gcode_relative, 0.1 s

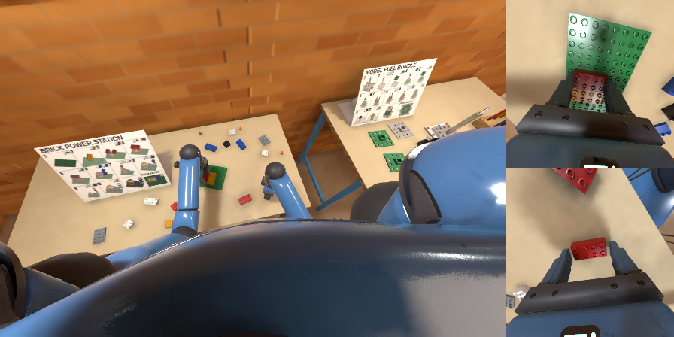R 329 -153 772, 0 0 -100, -82 57 0, 71. L 475 152 778, 0 0 -100, 93 -38 0, 57. Base. Camera 90 -14 1571, 43 -9 -90, -22 -98 0

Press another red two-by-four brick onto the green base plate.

T1 G91 G1 X0.0 Y0.0 Z0.0 A0.0 B0.0 C0.0 S33.2
T2 G91 G1 X0.0 Y0.0 Z0.0 A0.0 B0.0 C0.0 S71.5
